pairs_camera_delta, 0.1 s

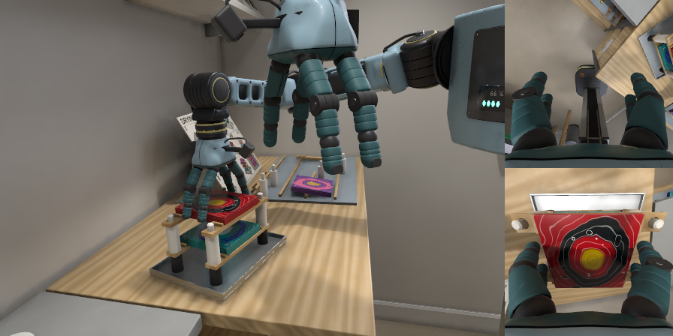R -69 69 694, 6 96 26, -52 25 -81, 112, tips 18 -74 127, 19 73 127, -19 73 127, -19 -73 127. L 60 -25 346, 6 96 26, -34 -22 91, 112, tips 19 66 131, 19 -66 131, -19 -66 131, -19 66 131. Base. Camera 372, -6 -96 -26

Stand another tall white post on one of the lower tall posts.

R: position x=+0 y=+0 z=+0 thumb thumb_x=+0 thumb_y=+0 thumb_z=-1 index index_x=+0 index_y=+2 index_z=-2 middle middle_x=+0 middle_y=+2 middle_z=-2 ring ring_x=+0 ring_y=-2 ring_z=-2 | L: position x=+0 y=+0 z=+0 rotation rx=+0.0 ry=+0.0 rz=-0.1
